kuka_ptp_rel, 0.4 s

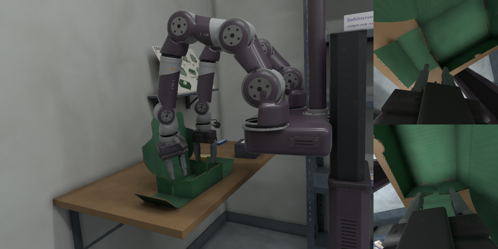R joints -16 40 17 112 -2 10 -66, 389 -95 81, 1 0 -100, 99 -10 1, 67. L joints 3 25 36 105 40 19 -86, 378 161 102, -1 -21 -98, -69 -70 16, 35. Torso joints 762. Base. Camera -152 1031 433, 48 -87 -16, -88 -47 -8

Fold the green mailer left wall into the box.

R: GRIP(67.7)
L: PTP_REL {A1 11.87, A2 9.92, A3 -11.61, A4 -3.27, A5 -15.75, A6 4.39, A7 30.41}
